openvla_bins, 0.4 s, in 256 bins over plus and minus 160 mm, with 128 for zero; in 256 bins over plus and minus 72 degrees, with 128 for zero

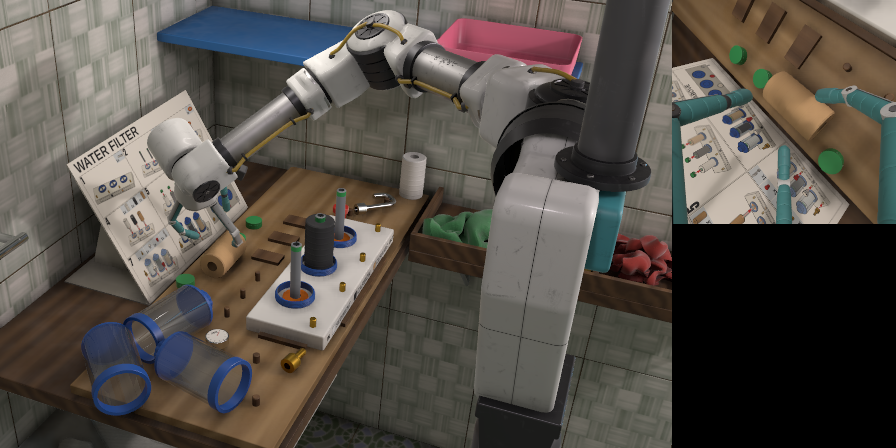R -226 8 1583, 11 45 89, -25 88 -41, 78, tips 0 -45 199, 39 22 199, -40 23 199. Base. Camera 1702, 5 -87 -50

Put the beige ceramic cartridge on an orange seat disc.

126 131 127 133 132 128 114 128 128 128 128 128 128 128 128 128 128 128 128
